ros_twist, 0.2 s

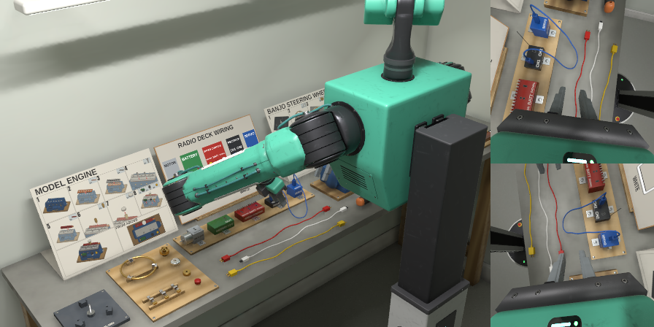R 502 -198 122, 0 44 -90, 100 0 0, 28. L 483 15 112, 2 -46 -89, -100 -2 -1, 28. Base. Camera -846 1154 1202, 70 -53 -48, -61 -79 -3

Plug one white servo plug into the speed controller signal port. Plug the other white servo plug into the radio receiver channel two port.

right_twist: {linear: {x: -0.070, y: -0.012, z: 0.006}, angular: {x: -0.72, y: 0.01, z: 0.00}}
right_gripper: {position: 0.020}
left_twist: {linear: {x: -0.057, y: 0.120, z: 0.008}, angular: {x: 0.67, y: 0.05, z: 0.01}}
left_gripper: {position: 0.020}
cmd_vel: {linear: {x: 0.000, y: 0.000}, angular: {z: 0.00}}
